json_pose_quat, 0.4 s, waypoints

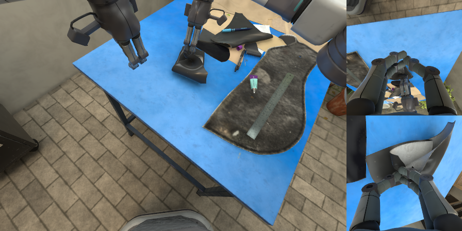R 763 -134 36, -30 16 -94, -82 45 34, 0, tips 0 -16 143, 12 -4 145, -12 -4 144. L 618 40 142, 13 -11 -98, 81 58 4, 0, tips 0 6 144, 12 -3 146, -12 -3 146. Camera 324 -10 411, 45 -9 -89, -10 -99 5
{"right": {"position": [0.763, -0.134, 0.036], "rotation": [0.091, 0.503, -0.846, -0.149], "gripper": 0.000, "thumb": [0.000, -0.016, 0.143], "index": [0.012, -0.004, 0.145], "middle": [-0.012, -0.004, 0.144]}, "left": {"position": [0.618, 0.040, 0.142], "rotation": [0.085, 0.459, 0.884, -0.021], "gripper": 0.000, "thumb": [0.000, 0.006, 0.144], "index": [0.012, -0.003, 0.146], "middle": [-0.012, -0.003, 0.146]}}

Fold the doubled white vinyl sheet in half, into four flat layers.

{"right": {"position": [0.765, -0.134, 0.037], "gripper": 0.001, "thumb": [0.000, -0.005, 0.139], "index": [0.012, -0.013, 0.140], "middle": [-0.012, -0.012, 0.140]}, "left": {"position": [0.618, 0.041, 0.143], "thumb": [0.000, 0.005, 0.144], "index": [0.012, -0.002, 0.145], "middle": [-0.012, -0.002, 0.145]}}
